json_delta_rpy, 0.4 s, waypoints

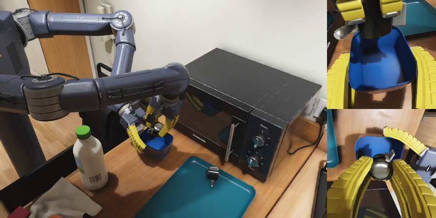R 711 -118 1079, -25 12 -96, -86 43 28, 32. L 695 -109 995, 76 -51 -40, -56 -83 -1, 90. Camera 861 -839 1738, -14 78 -62, 99 17 -1

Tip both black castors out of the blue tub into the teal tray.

{"right": {"position": {"x": -3.3, "y": 1.3, "z": -10.0}, "grip": 0.25}, "left": {"position": {"x": -0.3, "y": 0.2, "z": 0.1}, "grip": 0.78}}
